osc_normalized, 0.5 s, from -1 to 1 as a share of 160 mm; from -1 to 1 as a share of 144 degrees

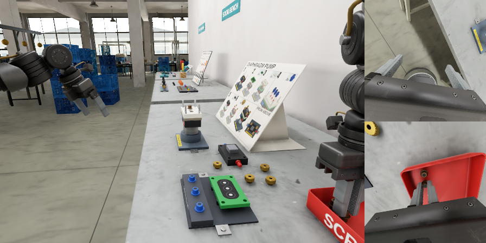R 422 -569 32, 0 0 -100, 65 -76 0, 12. L 426 157 111, 40 -11 -91, -3 -99 11, 110. Base. Camera -7 -512 298, 79 54 -29, 56 -83 -2

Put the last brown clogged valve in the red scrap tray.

[0.016, 0.032, 0.115, 0.000, 0.000, 0.000, 0.56, 0.000, 0.000, 0.000, 0.000, 0.000, 0.000, -1.00, 0.000, 0.000, 0.000]
